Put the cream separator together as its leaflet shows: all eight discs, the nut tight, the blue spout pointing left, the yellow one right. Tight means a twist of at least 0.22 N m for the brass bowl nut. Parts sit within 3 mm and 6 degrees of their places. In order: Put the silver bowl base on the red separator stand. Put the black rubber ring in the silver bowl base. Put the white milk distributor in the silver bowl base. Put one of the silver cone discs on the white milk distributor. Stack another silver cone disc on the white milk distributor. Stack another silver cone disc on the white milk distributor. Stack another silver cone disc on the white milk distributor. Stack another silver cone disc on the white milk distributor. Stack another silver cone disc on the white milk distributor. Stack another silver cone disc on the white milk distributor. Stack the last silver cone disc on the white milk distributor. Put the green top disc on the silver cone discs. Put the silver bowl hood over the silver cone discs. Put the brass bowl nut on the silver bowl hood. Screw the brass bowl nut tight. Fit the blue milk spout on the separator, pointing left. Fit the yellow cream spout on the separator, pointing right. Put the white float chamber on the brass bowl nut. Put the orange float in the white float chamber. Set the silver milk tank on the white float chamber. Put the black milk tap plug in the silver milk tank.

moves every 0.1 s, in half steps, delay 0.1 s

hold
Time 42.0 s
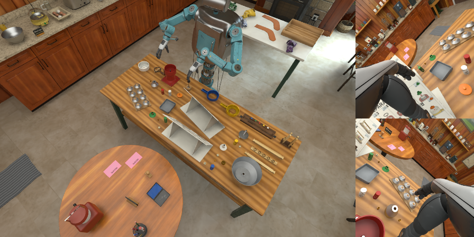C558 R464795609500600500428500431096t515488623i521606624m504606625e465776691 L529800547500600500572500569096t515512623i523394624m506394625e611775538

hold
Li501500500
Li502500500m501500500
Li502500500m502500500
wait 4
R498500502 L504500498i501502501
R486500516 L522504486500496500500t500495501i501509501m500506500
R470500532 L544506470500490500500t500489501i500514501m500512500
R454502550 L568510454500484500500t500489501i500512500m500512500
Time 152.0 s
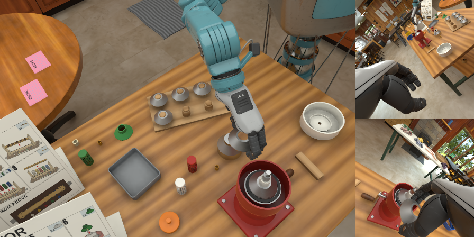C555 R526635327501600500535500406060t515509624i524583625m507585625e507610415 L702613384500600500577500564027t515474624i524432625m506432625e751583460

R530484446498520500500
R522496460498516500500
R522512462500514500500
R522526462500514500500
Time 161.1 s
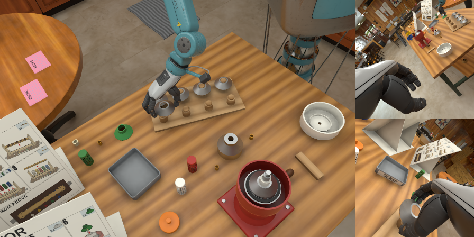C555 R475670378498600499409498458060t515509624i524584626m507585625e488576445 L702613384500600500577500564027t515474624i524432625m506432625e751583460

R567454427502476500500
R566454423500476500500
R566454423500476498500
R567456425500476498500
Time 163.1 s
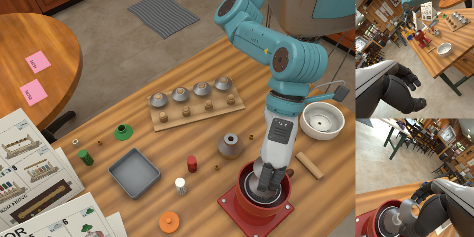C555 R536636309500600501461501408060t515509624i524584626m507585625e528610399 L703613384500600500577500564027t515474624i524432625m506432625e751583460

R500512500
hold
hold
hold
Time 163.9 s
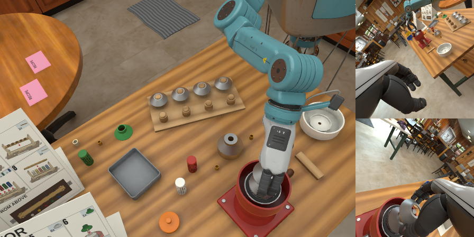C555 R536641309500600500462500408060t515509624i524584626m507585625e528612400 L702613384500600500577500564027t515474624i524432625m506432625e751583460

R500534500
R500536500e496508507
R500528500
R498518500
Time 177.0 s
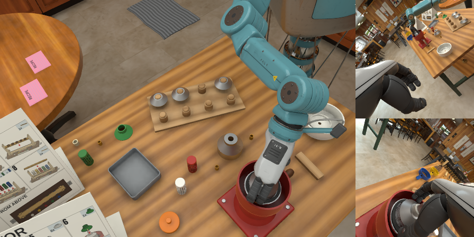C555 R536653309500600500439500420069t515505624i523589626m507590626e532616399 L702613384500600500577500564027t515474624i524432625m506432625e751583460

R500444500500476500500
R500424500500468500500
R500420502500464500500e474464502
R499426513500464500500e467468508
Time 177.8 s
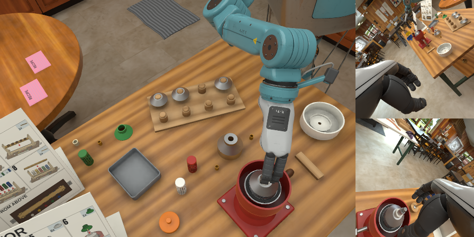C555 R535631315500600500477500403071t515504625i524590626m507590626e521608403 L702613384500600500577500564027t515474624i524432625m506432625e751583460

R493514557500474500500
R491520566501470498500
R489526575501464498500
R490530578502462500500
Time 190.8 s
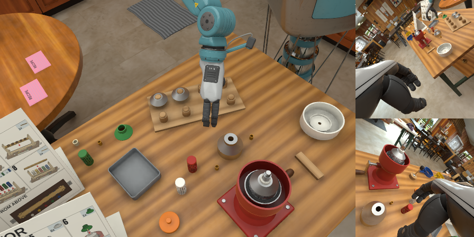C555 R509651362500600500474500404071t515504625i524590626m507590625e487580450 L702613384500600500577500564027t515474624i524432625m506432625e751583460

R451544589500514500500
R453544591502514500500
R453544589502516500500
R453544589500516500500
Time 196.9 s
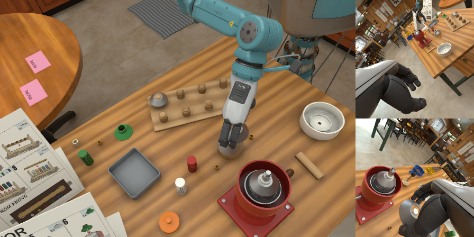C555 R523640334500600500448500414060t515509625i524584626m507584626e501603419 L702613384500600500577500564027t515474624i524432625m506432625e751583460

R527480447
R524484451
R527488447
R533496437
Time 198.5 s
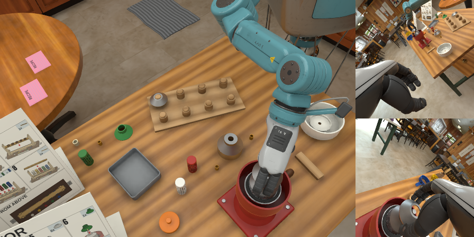C555 R536642309500600500448499414060t515509625i524584626m507584626e525606399 L702613384500600500577500564027t515474624i524432625m506432625e751583460

R500534500
R498526500
R500520500
R500516500
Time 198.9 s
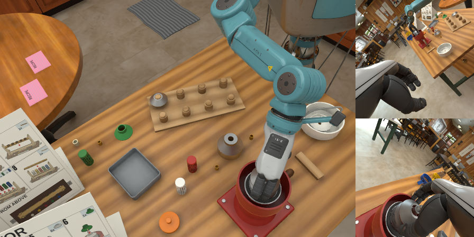C555 R536648309500600500448499414060t515509625i524584626m507584626e525607400 L702613384500600500577500564027t515474624i524432625m506432625e751583460

R500514500
R500510500
R500506500t499502500
Rt500501500m500499500
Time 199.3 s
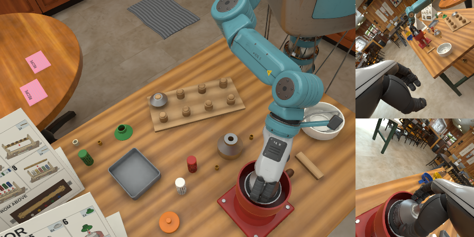C555 R536651309500600500448500414060t515509625i524584626m507584626e525609400 L702613384500600500577500564027t515474624i524432625m506432625e751583460

Rt500499500i500501500m500501500
Rt500498500i500502500m500502500
Rt500497500i500503500m500502500
Rt500497500i500503500m500503500
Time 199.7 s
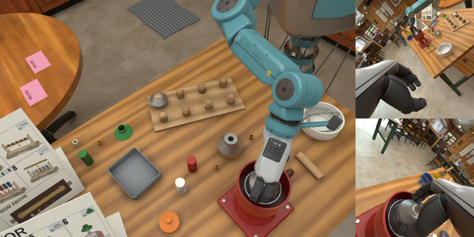C555 R536652309500600500448499414062t515508625i524585626m507585626e525609400 L702613384500600500577500564027t515474624i524432625m506432625e751583460

Ri500503500m500504500
Rt500498500
hold
hold
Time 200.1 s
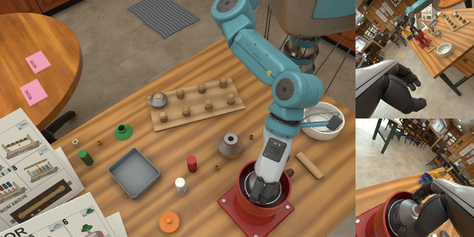C555 R536652309500600500448499414069t515505625i524589626m507589626e525609400 L702613384500600500577500564027t515474624i524432625m506432625e751583460

hold
R500472500502508500500t500499500i500501500
R500444502502516500500
R497432507500518500500
R488442517500518500500
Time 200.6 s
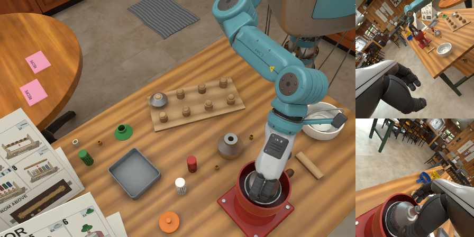C555 R536646309500600500443500417070t515504625i524589626m507589626e526606399 L702613384500600500577500564027t515474624i524432625m506432625e751583460

R466470541500522500500
R449498565500526500500
R439520580500528500500
R436530585502530500500
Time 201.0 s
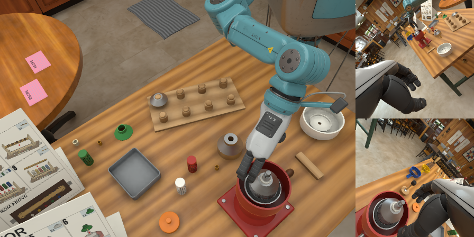C555 R530639317500600500431500427070t515504625i524589626m507590626e520605403 L702613384500600500577500564027t515474624i524432625m506432625e751583460

R436534585502530500500e435506558
R437536584502530500500e438498562
R437536584502530500500
R436534585502530500500
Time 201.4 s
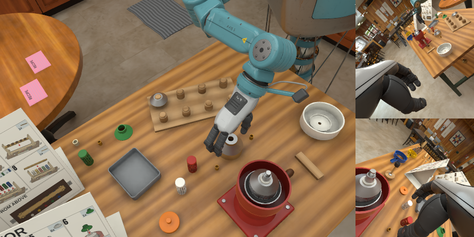C555 R516645335500600499417499444070t515504625i524589626m507590626e506607415 L702613384500600500577500564027t515474624i524432625m506432625e751583460

R435534583502530500500
R437534582502530500500
R437534582502530500500
R437532584500530500500
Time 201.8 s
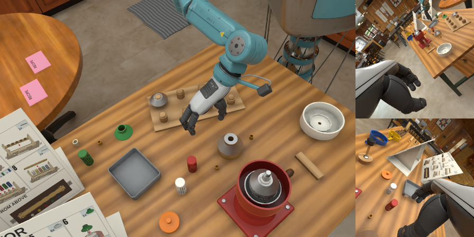C555 R503653353500600500407500463070t515504625i524589626m507590626e495604429 L702613384500600500577500564027t515474624i524432625m506432625e751583460

R437532584500530500500
R437532582502530500500
R437534582502530500500
R437534582502530500500
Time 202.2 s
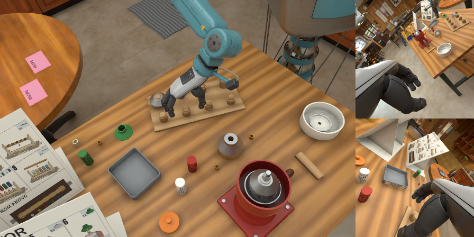C555 R490660370500600500401500484070t515504625i524589626m507590626e489594441 L702613384500600500577500564027t515474624i524432625m506432625e751583460

R436532585500530500500
R437534582500530500500
R439538582502530500500
R440544578502530500500
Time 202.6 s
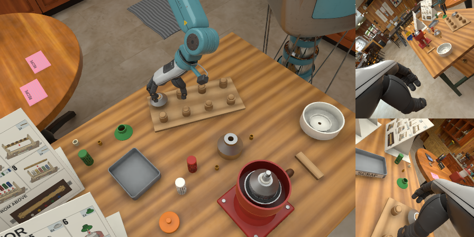C555 R477667388500600500400500506070t515504625i524589626m507590626e487583449 L702613384500600500577500564027t515474624i524432625m506432625e751583460

R449544565500526500500
R461540552500522502500
R478524530
R492510510500504500500
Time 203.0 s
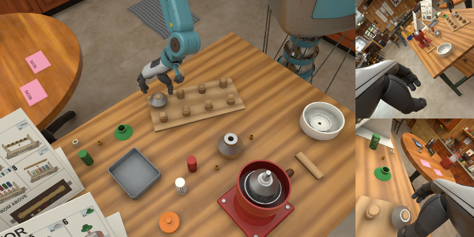C555 R466676402500600500403500526070t515504625i524589626m507590626e487580451 L702613384500600500577500564027t515474624i524432625m506432625e751583460

hold
hold
R501518498
R501538496500500502500
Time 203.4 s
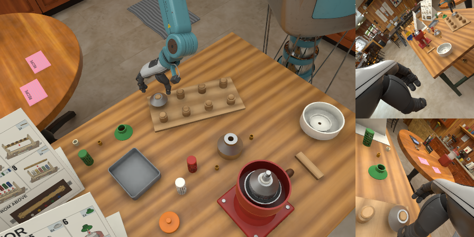C555 R465677404500600500404500527070t515504625i524589626m507590626e487580451 L702613384500600500577500564027t515474624i524432625m506432625e751583460

R499552496
R500552498502500501500
R502538500500500502500
R502522500
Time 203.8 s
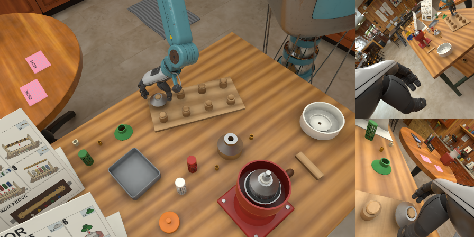C555 R465686403499600501404499528070t515504625i524589626m507590626e487588448 L702613384500600500577500564027t515474624i524432625m506432625e751583460

R500510500
hold
hold
Rt500502500i500499500m500497500
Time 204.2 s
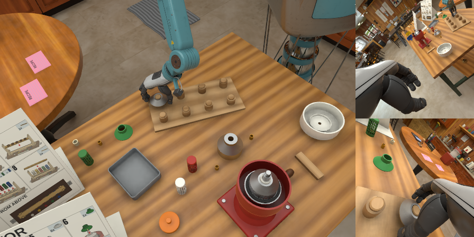C555 R465689403499600500404498528070t515504625i524589626m507589626e487590447 L702613384500600500577500564027t515474624i524432625m506432625e751583460

Rt500504500i500497500m500495500
hold
Rt500504500i500496500m500496500
Rt500504500i500496500
Rt500501500i500501500
Ri500502500
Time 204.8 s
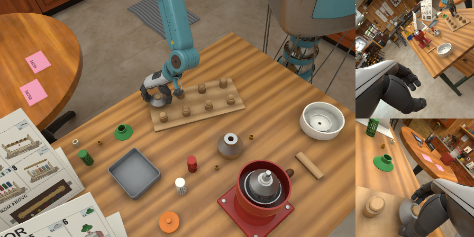C555 R465689403499600500404498527061t515508625i524585626m507584626e487590447 L702613384500600500577500564027t515474624i524432625m506432625e751583460

hold
Ri500500499
Rt500501500i500499500
hold
Rm500498499
Rt500502500i500499500
R500498500t500503500
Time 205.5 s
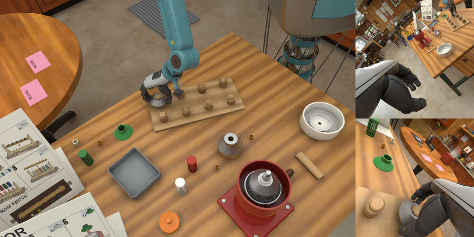C555 R465689403499600500404498527061t515508625i524586626m506583625e487590447 L702613384500600500577500564027t515474624i524432625m506432625e751583460

R500488500
R500470500
R501446498m500498500
R505426495502498500500
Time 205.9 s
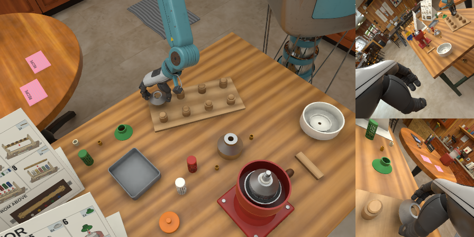C555 R465685403498600500404498527061t515509625i524585626m506584625e487588448 L702613384500600500577500564027t515474624i524432625m506432625e751583460

R508428490502494500500e499460521
R511448485500492500500
R520464471500488500500
R534466453500480500500
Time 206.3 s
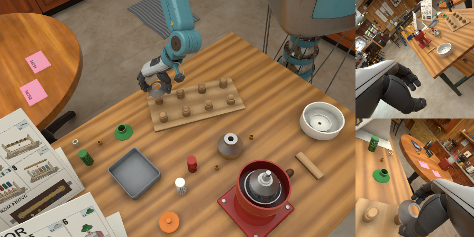C555 R467672400498600500403498523060t515509625i524585626m506584625e487580451 L702613384500600500577500564027t515474624i524432625m506432625e751583460

R549464437500472498500
R557462425501468498500
R561462420502464500500
R561464418500464500500
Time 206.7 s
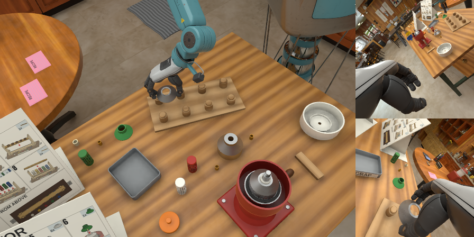C555 R477664386499600501400499503060t515509625i524585626m506584625e487582449 L702613384500600500577500564027t515474624i524432625m506432625e751583460

R561462420500464498500
R561462420500464498500
R561462420500464500500
R561464418498464500500
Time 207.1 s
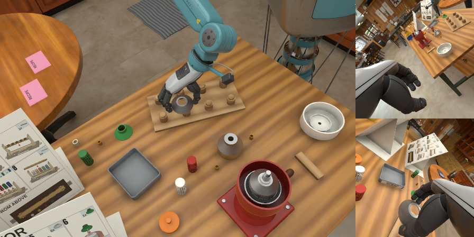C555 R490656369499600501403500476060t515509625i524585626m506584625e488591443 L702613384500600500577500564027t515474624i524432625m506432625e751583460

R561462418498464500500
R561462420500464498500
R563462420500464498500e534530443
R563464420500464500500e537522440
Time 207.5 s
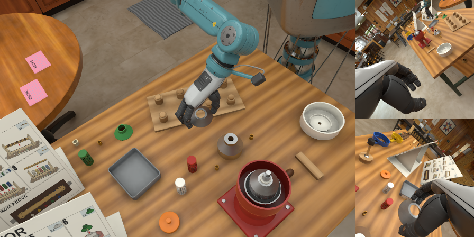C555 R503648352500600501413500452060t515509625i524585626m506584625e493602432 L702613384500600500577500564027t515474624i524432625m506432625e751583460

R561464418498464500500
R563466418500464500500
R563466418498462500500
R563468420498462499500
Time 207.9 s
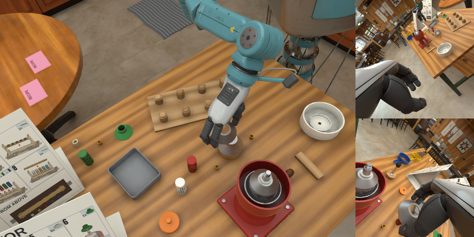C555 R516640335500600501428501430060t515509625i524585626m506584625e502606419 L702613384500600500577500564027t515474624i524432625m506432625e751583460

R563470418498464499500
R563472418500464500500
R560480422498464500500
R552496432498468500500
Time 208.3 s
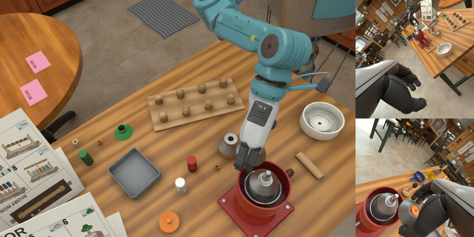C555 R530634317500600501450501414060t515509625i524585626m506584625e515605406 L702613384500600500577500564027t515474624i524432625m506432625e751583460

R536518453498478500500
R517538476498490499500
R503538493
R500522500
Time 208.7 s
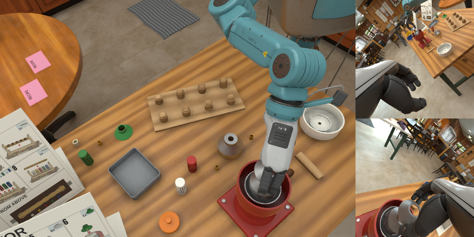C555 R536639309500600501462501408060t515509625i524585626m506584625e524605400 L702613384500600500577500564027t515474624i524432625m506432625e751583460

hold
hold
hold
R494504501491500490500
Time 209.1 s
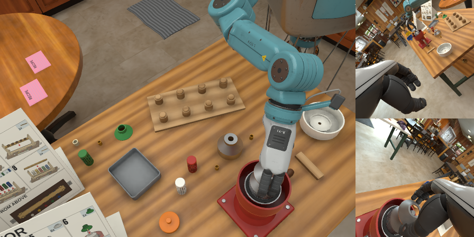C555 R536640309500600500462500408060t515509625i524585626m506584625e524606400 L702613384500600500577500564027t515474624i524432625m506432625e751583460

R491508504485500481500e463512527
R491516504488500484500
R498526500
R502534500
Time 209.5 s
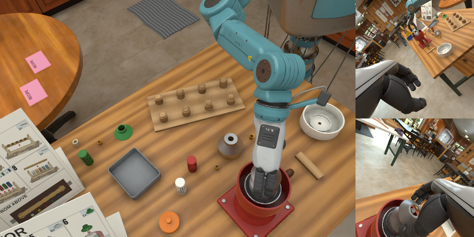C555 R535642309510599492461497408060t515509625i524585626m506584625e519608404 L702613384500600500577500564027t515474624i524432625m506432625e751583460

R502534500
R498528500
R498520500
R500514500
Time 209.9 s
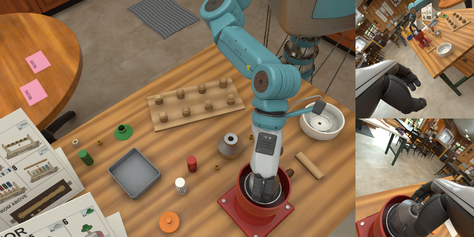C555 R535649309510599493462497408060t515509625i524585626m506584625e519611405 L702613384500600500577500564027t515474624i524432625m506432625e751583460

R502512500t499502500
Rt500501500m500499500
R500502500t500499500i500501500m500501500
Rt500498500i500502500m500502500
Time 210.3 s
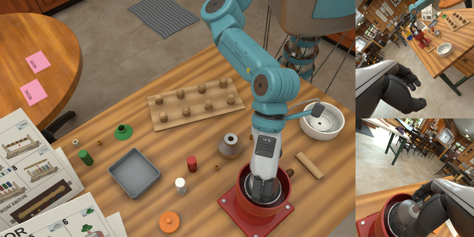C555 R535651309510599493461497408061t515509625i524585626m506584625e519612405 L702613384500600500577500564027t515474624i524432625m506432625e751583460

Rt500498500i500503500m500503500
Rt500497500i500503500m500503500
Rm500504500
hold
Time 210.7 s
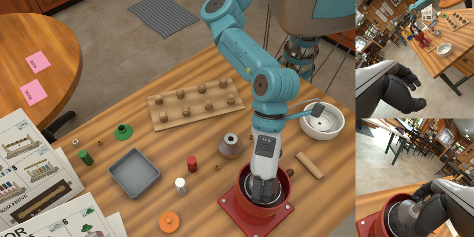C555 R535651309510599493461497408066t515506625i524588626m507587625e519612405 L702613384500600500577500564027t515474624i524432625m506432625e751583460

Ri500501500
Rt500499500
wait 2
R500472500502504500500t500505500i500495500m500494500
R498446500502508500500t500511500i500490500m500489500
R489440507502508500500t500511500i500489500m500488500
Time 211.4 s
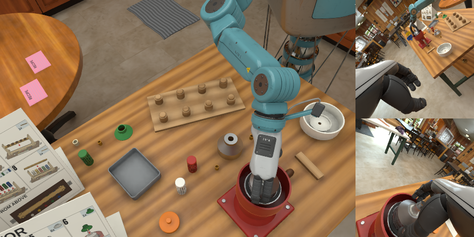C555 R535649309510599493460497408068t515505625i524588626m507588625e519611405 L702613384500600500577500564027t515474624i524432625m506432625e751583460

R475454516502508501500t500509500i500496500m500495500
R448478533502512501500t500503500i500496500m500497500
R425504548502514501500t500498500i500499500m500499500
R415522557502514501500t500504499i500495499m500495499
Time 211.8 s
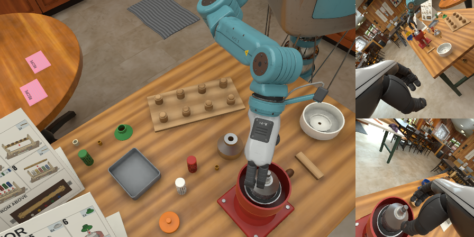C555 R530639313509599494454498411047t515516625i524579626m507578625e516608406 L702613384500600500577500564027t515474624i524432625m506432625e751583460

R413528557502514501500t500501500i500498500m500499500e439492557
R412530555504514501500t500506499i500496499m500497499
R413532557504516501500t500499500i500501500m500502500
R413532557504516501500t500499500
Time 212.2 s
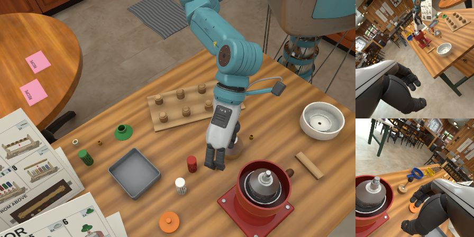C555 R511645325507600494445499416042t515518624i524575625m507575625e503607419 L702613384500600500577500564027t515474624i524432625m506432625e751583460

R412532555502514501500
R412532555502514501500
R413532557502514501500
R413530557504516501500
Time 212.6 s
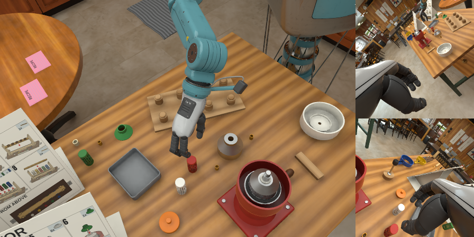C555 R493652337505600496436500423044t515517624i524576625m507577625e494603431 L702613384500600500577500564027t515474624i524432625m506432625e751583460

R413530557504516501500
R412532555502516501500
R412532555503514503500
R413532557503514503500
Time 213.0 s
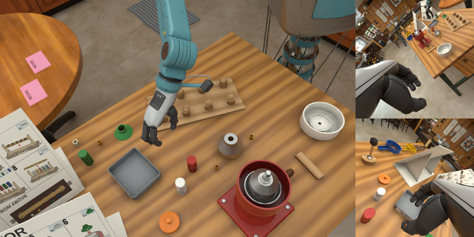C555 R474658349504600497428501431044t515517624i524576625m507577625e489596440 L702613384500600500577500564027t515474624i524432625m506432625e751583460

R413532557502516501500
R415532557502516501500
R414532555503514503500
R414538555503514503500
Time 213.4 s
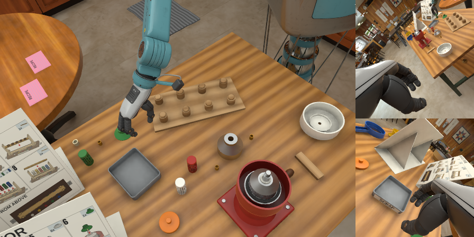C555 R456665361503600499421501439044t515517624i524576625m507577625e488591444 L702613384500600500577500564027t515474624i524432625m506432625e751583460

R418542554500516502500
R429544547500514502500
R443540536501510504500
R468526520500506502500
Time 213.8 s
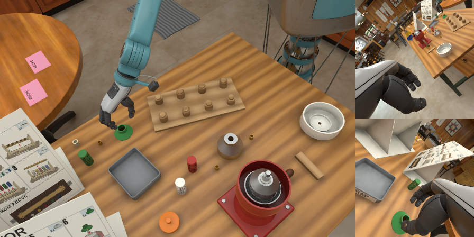C555 R439673372501600500415501448044t515517624i524576625m507577625e488593444 L702613384500600500577500564027t515474624i524432625m506432625e751583460

hold
hold
hold
R500530500
